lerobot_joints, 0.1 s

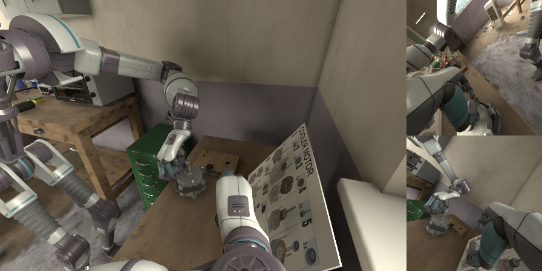R joints 77 30 -42 72 119 -80 -76, 771 -64 169, -9 56 -82, -14 81 57, 19, tips 24 31 133, 25 86 135, 8 54 93. L joints 83 54 -75 118 89 -57 -51, 559 87 76, 17 -3 -99, 24 97 1, 0, tips 24 -45 132, 27 -73 135, 9 -56 81. Torso joints 457. Base. Camera 811 -360 535, -27 82 -51, 96 28 -4
{"right_j1.pos": 76.5, "right_j2.pos": 29.9, "right_j3.pos": -42.3, "right_j4.pos": 71.6, "right_j5.pos": 119.2, "right_j6.pos": -80.0, "right_j7.pos": -76.0, "right_grip.pos": 16, "right_thumb_x.pos": 24.4, "right_thumb_y.pos": 30.7, "right_thumb_z.pos": 133.4, "right_index_x.pos": 25.4, "right_index_y.pos": 86.2, "right_index_z.pos": 135.1, "right_middle_x.pos": 8.4, "right_middle_y.pos": 54.2, "right_middle_z.pos": 92.5, "left_j1.pos": 83.3, "left_j2.pos": 53.7, "left_j3.pos": -74.9, "left_j4.pos": 118.4, "left_j5.pos": 88.8, "left_j6.pos": -56.6, "left_j7.pos": -51.4, "left_grip.pos": 0, "left_thumb_x.pos": 24.0, "left_thumb_y.pos": -44.7, "left_thumb_z.pos": 131.9, "left_index_x.pos": 27.0, "left_index_y.pos": -73.0, "left_index_z.pos": 134.8, "left_middle_x.pos": 8.9, "left_middle_y.pos": -55.7, "left_middle_z.pos": 81.0, "t1.pos": 457.1, "forward.pos": 0.0, "left.pos": 0.0, "turn_left.pos": 0.0}

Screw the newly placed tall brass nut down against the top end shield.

{"right_j1.pos": 76.4, "right_j2.pos": 29.9, "right_j3.pos": -42.4, "right_j4.pos": 71.4, "right_j5.pos": 119.2, "right_j6.pos": -80.0, "right_j7.pos": -76.2, "right_grip.pos": 16, "right_thumb_x.pos": 24.4, "right_thumb_y.pos": 30.1, "right_thumb_z.pos": 133.4, "right_index_x.pos": 25.4, "right_index_y.pos": 86.2, "right_index_z.pos": 135.0, "right_middle_x.pos": 8.4, "right_middle_y.pos": 54.8, "right_middle_z.pos": 92.7, "left_j1.pos": 78.1, "left_j2.pos": 55.6, "left_j3.pos": -71.1, "left_j4.pos": 123.9, "left_j5.pos": 70.8, "left_j6.pos": -53.3, "left_j7.pos": -24.3, "left_grip.pos": 1, "left_thumb_x.pos": 24.1, "left_thumb_y.pos": -43.5, "left_thumb_z.pos": 132.0, "left_index_x.pos": 26.5, "left_index_y.pos": -74.9, "left_index_z.pos": 134.8, "left_middle_x.pos": 8.9, "left_middle_y.pos": -55.7, "left_middle_z.pos": 81.1, "t1.pos": 458.0, "forward.pos": 0.1, "left.pos": -0.2, "turn_left.pos": 0.0}
